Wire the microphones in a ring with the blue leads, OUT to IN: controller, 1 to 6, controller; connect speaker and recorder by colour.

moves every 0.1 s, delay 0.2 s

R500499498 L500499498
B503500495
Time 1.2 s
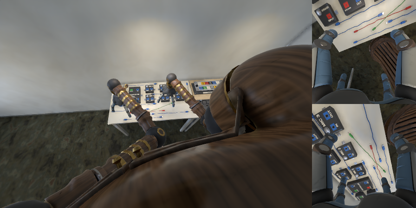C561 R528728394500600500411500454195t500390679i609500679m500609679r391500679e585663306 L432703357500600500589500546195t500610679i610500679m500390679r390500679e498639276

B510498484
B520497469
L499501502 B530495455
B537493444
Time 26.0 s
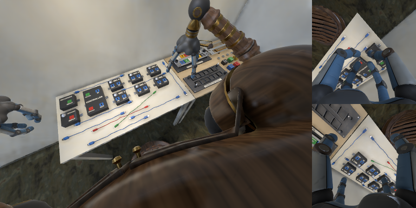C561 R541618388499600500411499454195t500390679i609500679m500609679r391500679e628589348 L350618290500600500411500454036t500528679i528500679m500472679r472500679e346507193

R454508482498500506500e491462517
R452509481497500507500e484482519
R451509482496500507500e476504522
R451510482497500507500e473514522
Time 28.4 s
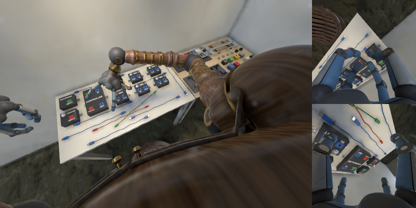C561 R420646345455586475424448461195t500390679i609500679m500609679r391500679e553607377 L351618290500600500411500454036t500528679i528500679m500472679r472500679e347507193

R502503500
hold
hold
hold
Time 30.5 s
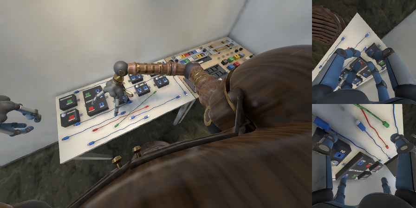C561 R419664344453585475425447460195t500390679i609500679m500609679r391500679e555617372 L351618290500600501411500454036t500528679i528500679m500472679r472500679e347507193

R511505501
R515502503
R519500504
R521500504
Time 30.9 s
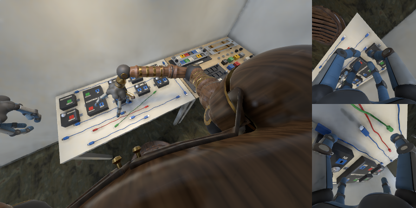C561 R421669344453585476425447460195t500391679i609500679m500609679r391500679e558620370 L351618290500600501411500454036t500528679i528500679m500472679r472500679e347507193

R522500504t500497499
R521500504
R521500504t500496499e519498497
R521500504e519497497
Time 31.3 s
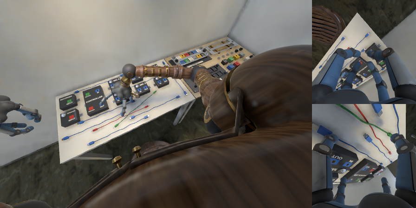C561 R429669346453585476425447460195t500392680i609500679m500609679r391500679e566621368 L351618290500600501411500454036t500528679i528500679m500472679r472500679e346507193

R522500505t500495498
R522500504
R521500504499500500500
R521501504
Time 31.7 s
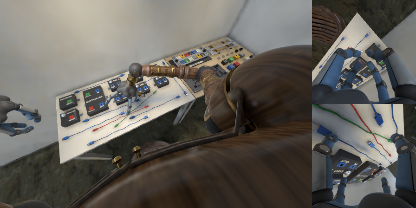C561 R438669348453585476425447460195t500392680i609500679m500609679r391500679e575620367 L351618290500600501411500454036t500528679i528500679m500472679r472500679e346507193

R521501504
R522500504
R521500505
R518500504t500496499
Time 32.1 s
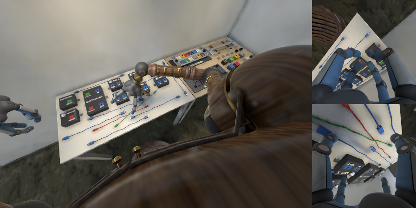C561 R447669350453585476425447460195t500391679i609500679m500609679r391500679e583620364 L351618290500600501411500454036t500528679i528500679m500472679r472500679e346507193

R514500503
R510501502
hold
hold
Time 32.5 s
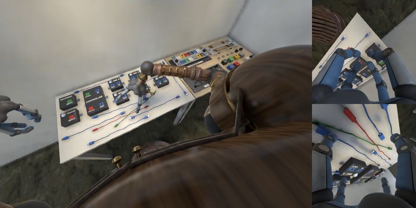C561 R454669352453585476425447461195t500390679i609500679m500609679r391500679e590620361 L351618290500600501411500454036t500528679i528500679m500472679r472500679e346507193

Rt500495498
hold
hold
R501501500499501501500
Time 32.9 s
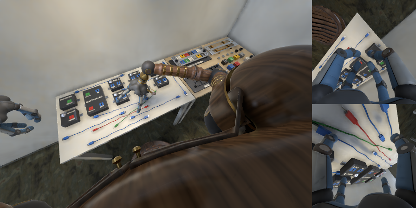C561 R455669352454585476425448460195t500391679i609500679m500609679r391500679e591619361 L351618290500600501411500454036t500528679i528500679m500472679r472500679e346507193

hold
Rt500495498
Re501499500
hold
hold
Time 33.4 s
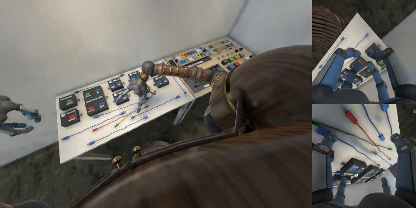C561 R455669352453585476425447461195t500390679i609500679m500609679r391500679e591619361 L351618290500600501411500454036t500528679i528500679m500472679r472500679e346507193

Rt500495498
hold
R502502500
hold
R501503500
Rt500494497
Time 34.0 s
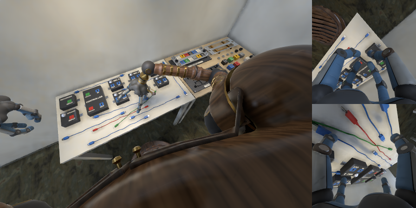C561 R455669352453585476425447461195t500391679i609500679m500609679r391500679e591619361 L351618290500600501411500454036t500528679i528500679m500472679r472500679e346507193

hold
hold
hold
R502497499t500494498
R502490499
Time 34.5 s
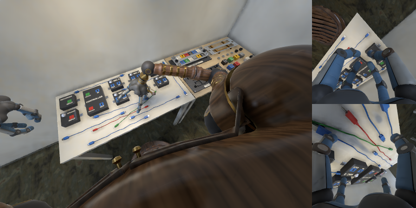C561 R455669352454585476424448461195t500391678i609500679m500609679r391500679e591619361 L351618290500600501411500454036t500528679i528500679m500472679r472500679e346507194

R502477499t500499500
R502466498t500504502
R501461499500500500500
R498462503499500498500t500504502e489475519
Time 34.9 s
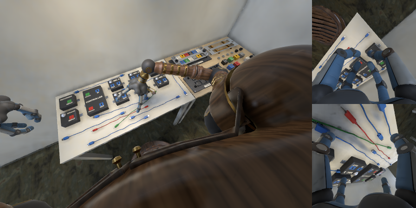C561 R455664352453585475425447461195t500385677i609500679m500609679r391500679e592617362 L351618290500600500411500454036t500528679i528500679m500472679r472500679e346507193

R490472515499499493500
R482484529499498490500
R475493539499497487500
R471498545499497485500e438465528
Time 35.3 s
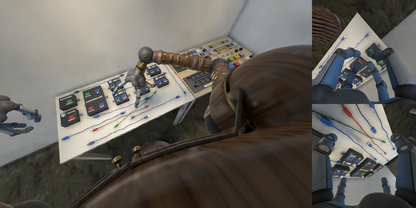C561 R454650354455586475423449462195t500390679i609500679m500609679r391500679e586606370 L351618290500600501411500454036t500528679i528500679m500472679r472500679e346507193

R470500546499498484500e434465523
R472500545500498485500e432469516
R474500542500498486500e434474509
R475500540500498487500e432475504
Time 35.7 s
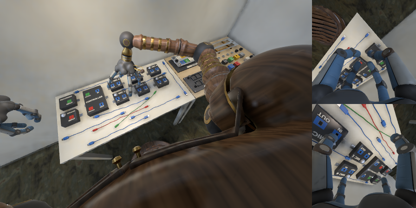C561 R442648373479593471415468459195t500391679i609500679m500609679r391500679e561591382 L351618290500600500411500454036t500528679i528500679m500472679r472500679e346507193

R478502537501498488500
R481502533501499489500
R483503530501499489500
R485508526501499491500
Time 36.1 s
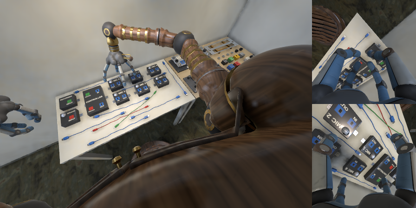C561 R431648391499595468411485456195t500391679i609500679m500609679r391500679e532581384 L351618290500600500411500454036t500528679i528500679m500472679r472500679e347507193

R488515522501499493500
R494517514502499495500
R499516505
R503511502
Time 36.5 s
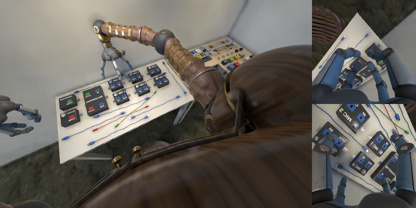C561 R424651403513593467411496455195t500391679i609500679m500609679r391500679e508578378 L351618290500600500411500454036t500528679i528500679m500472679r472500679e347507193

hold
hold
hold
hold
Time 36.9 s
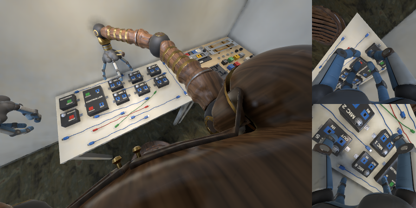C561 R423656405515594469411499454195t500391679i609500679m500609679r391500679e504580376 L351618290500600500411500454036t500528679i528500679m500472679r472500679e347507193

hold
R502505498
R502513498e493505496
R501522497e489507495
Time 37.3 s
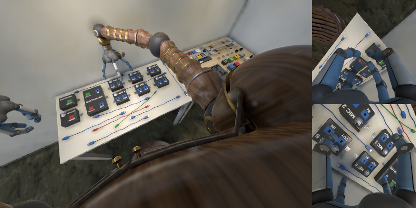C561 R423656405515594469411499454195t500391679i609500679m500609679r391500679e505580376 L351618290500600501411500454036t500528679i528500679m500472679r472500679e347507193

R500527497e488513493
R501527497
R502522498501500500500
R503516499
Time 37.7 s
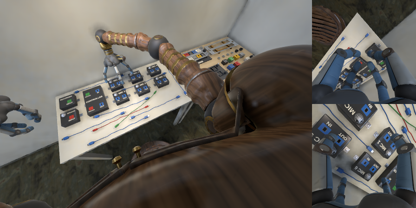C561 R423665404515594469411499454195t500391679i609500679m500609679r391500679e503583375 L351618290500600501411500454036t500528679i528500679m500472679r472500679e347507193

R504510500
R509505501
R514502503
R519500505500500500500
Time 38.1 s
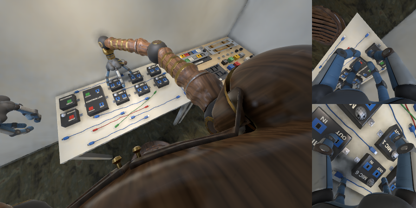C561 R424673403516594469411500454195t500391679i609500679m500609679r391500679e502587373 L351618290500600501411500454036t500528679i528500679m500472679r472500679e347507193

R520500505
R519500505
R516500504e507498503
R510500502r500498500
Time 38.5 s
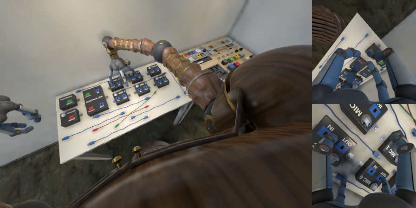C561 R430674406515594470411500454195t500391679i609500679m500609679r390501679e509589376 L351618290500600501411500454036t500528679i528500679m500472679r472500679e347507193

R506499501
Rr500498500
hold
hold
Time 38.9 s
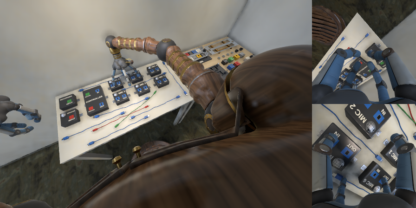C561 R434674407515594470411500454195t500391679i609500679m500609679r390500679e514588378 L351618290500600501411500454036t500528679i528500679m500472679r472500679e347507193

hold
hold
R501500498r501499501
hold
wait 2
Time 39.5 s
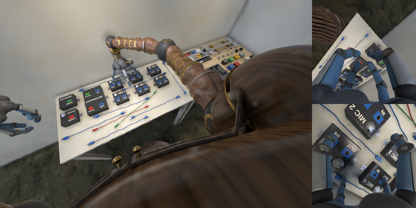C561 R434674407516594470411500454195t500391679i609500679m500609679r390500679e513588378 L351618290500600501411500454036t500528679i528500679m500472679r472500679e347507193

hold
Rr501500500
hold
R502495499
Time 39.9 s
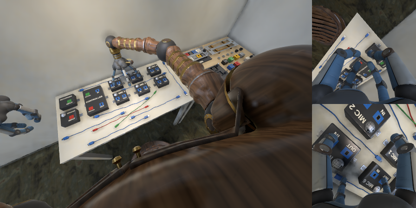C561 R434674407516594470411500454195t500391679i609500679m500609679r390499679e513588378 L351618290500600501411500454036t500528679i528500679m500472679r472500679e347507193

R502489499r500500499
R502478498
R503468497r499500500
R507461497500500501500
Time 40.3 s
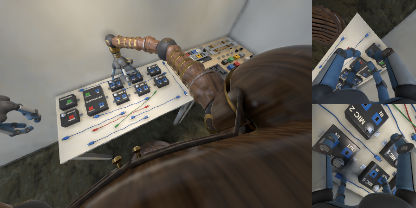C561 R434671406516594469411500454195t500391679i609500679m500609679r392500679e514587378 L351618290500600500411500454036t500528679i528500679m500472679r472500679e347507193

R512460498500500502500e518481508
R523467502500501506500e535485511
R536476507501502510500
R547485512501502512500
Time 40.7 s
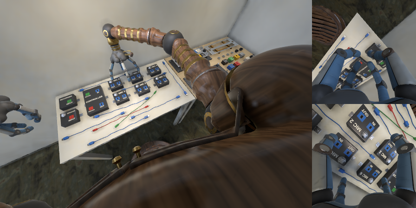C561 R438655406513595471411498454195t500391679i609500679m500609679r390500679e522580382 L351618290500600501411500454036t500528679i528500679m500472679r472500679e347507193

R551490514501502514500
R553493514501502515500e575513494
R555494515501502516500e572514489
R555493515501502516500e568518483
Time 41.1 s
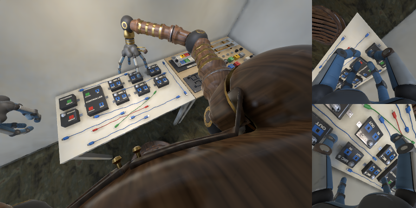C561 R454649410497596473411485456195t500391679i609500679m500609679r390500679e551581385 L351618290500600501411500454036t500528679i528500679m500472679r472500679e347507192

R554494515501502515500e561520479
R551496514501502514500e553519477
R545500513501502513500
R533508509501502509500
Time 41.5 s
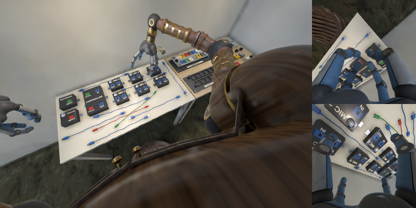C561 R477646418473593476416465458195t500391679i609500679m500609679r390500679e583588377 L351618290500600501411500454036t500528679i528500679m500472679r472500679e346507193

R519514505500501505500
R508514501500500502500
R502510500
R501504499
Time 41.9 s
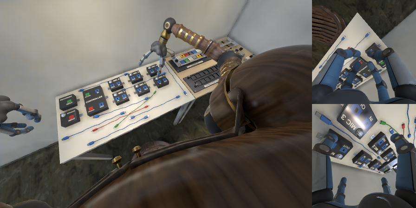C561 R491650422458588478422453460195t500391679i609500679m500609679r390500679e597597368 L350618290500600501411500454036t500528679i528500679m500472679r472500679e346507193

hold
hold
R500499499
hold
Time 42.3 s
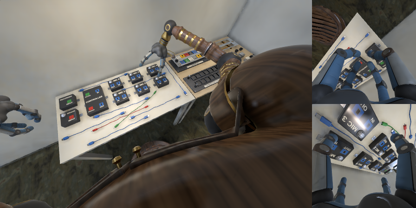C561 R492652422458588478422453459195t500391679i609500679m500609679r390500679e598599367 L351618290500600500411500454036t500528679i528500679m500472679r472500679e346507193

hold
hold
R499499499 L500500498
hold
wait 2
